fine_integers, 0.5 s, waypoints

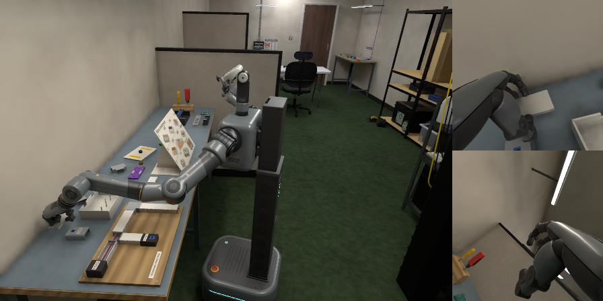R 371 -652 1195, 50 -72 -48, 48 -23 85, 31, tips 17 14 108, 27 79 110, 6 44 75, -13 40 67. L 634 616 868, 13 -21 -97, -88 -48 -1, 19, tips 16 -22 108, 26 -72 109, 6 -44 64, -13 -42 57. Base. Camera -262 1305 1626, 26 -87 -42, -96 -29 2
37113,-65222,119457,18826,8775,2089,3079,1719,1388,10813,2688,7871,10963,560,4364,7467,-1310,4023,6704,63420,61576,86801,25843,-15287,3326,1932,1561,-2208,10750,2625,-7173,10870,560,-4408,6444,-1347,-4197,5713,0,0,0

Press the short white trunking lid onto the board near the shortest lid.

37039,-65189,119497,18822,8771,2099,3075,1711,1381,10809,2729,7916,10976,560,4380,7446,-1318,4014,6688,52474,64374,92802,27865,-16860,3629,444,1958,-4167,10045,2423,-5253,9964,560,-4508,6244,-1336,-4218,5583,0,0,0
